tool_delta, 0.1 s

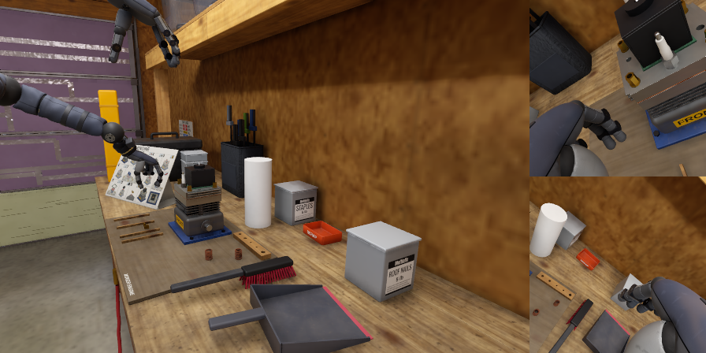R -256 -92 683, 0 100 0, 85 0 53, 96, tips 15 -12 123, 21 106 124, 4 106 125, -13 107 122, -28 104 102. L -430 291 1101, 0 100 -1, -72 0 -69, 44, tips 14 -18 124, 24 -77 126, 6 -76 125, -10 -40 66, -22 -39 60. Base. Camera 482, 0 23 97, 100 -1 0

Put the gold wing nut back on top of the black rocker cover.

R500500500 L488513550500500497499t500500500i500500500m500500500r500500500l500500500 B500500500
